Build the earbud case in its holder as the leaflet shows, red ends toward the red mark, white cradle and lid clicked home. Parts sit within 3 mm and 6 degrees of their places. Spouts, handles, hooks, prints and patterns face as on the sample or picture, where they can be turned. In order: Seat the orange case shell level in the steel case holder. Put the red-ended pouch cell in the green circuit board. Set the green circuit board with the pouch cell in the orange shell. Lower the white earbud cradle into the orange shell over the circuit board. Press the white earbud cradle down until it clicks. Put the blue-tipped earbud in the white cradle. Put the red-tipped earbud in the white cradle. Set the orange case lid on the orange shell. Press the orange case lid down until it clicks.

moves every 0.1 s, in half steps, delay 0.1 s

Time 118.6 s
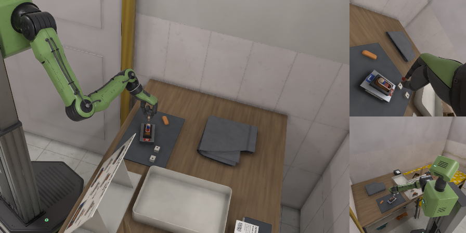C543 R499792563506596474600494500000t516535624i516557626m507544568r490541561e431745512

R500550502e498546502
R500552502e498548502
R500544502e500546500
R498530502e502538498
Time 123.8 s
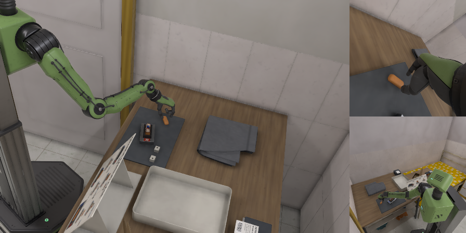C543 R521817595511598482595495530020t515522625i515571626m506544574r490540566e438770545

hold
R499504506502500500500
R497512516503500503500
R496520518503498503500
R497528512502498502500
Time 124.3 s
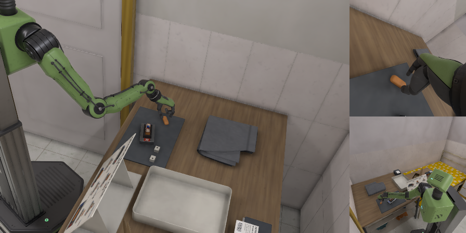C543 R520820598510598484595495531020t515522625i515571626m506544574r490540566e438770548

R497530503
R498522500502500502500
R500514498
hold
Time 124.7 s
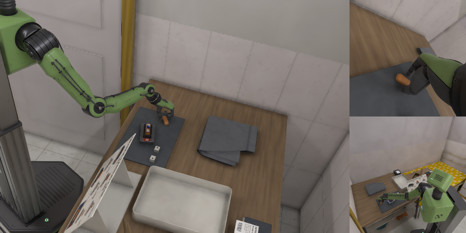C543 R520825598508598485595497531020t515522625i515571626m506544574r490540566e437770549

hold
Rt500502500i499499500
Rt500506500i499495500
R498500500i500494500
Rt500505500i500494500
